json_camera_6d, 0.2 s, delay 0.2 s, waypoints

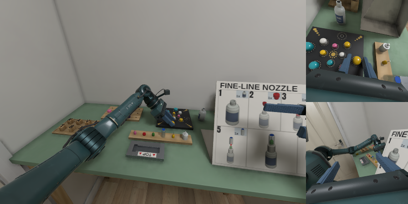R 296 35 259, -95 -8 31, 32 -33 89, 110. L 97 99 594, 69 70 19, -22 45 -87, 34. Base. Camera 1212, 0 -89 -46
{"right": {"position": [0.296, 0.035, 0.259], "rotation": [-0.029, -0.940, -0.339, 0.319, -0.330, 0.888], "gripper": 0.110}, "left": {"position": [0.097, 0.099, 0.594], "rotation": [0.691, -0.556, -0.463, -0.217, 0.451, -0.866], "gripper": 0.034}, "base": [0.000, 0.000, 0.000]}

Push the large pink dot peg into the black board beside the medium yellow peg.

{"right": {"position": [0.296, 0.035, 0.259], "rotation": [-0.030, -0.940, -0.339, 0.319, -0.330, 0.888], "gripper": 0.110}, "left": {"position": [0.097, 0.093, 0.590], "rotation": [0.687, -0.558, -0.465, -0.219, 0.451, -0.865], "gripper": 0.031}, "base": [0.000, 0.000, 0.000]}
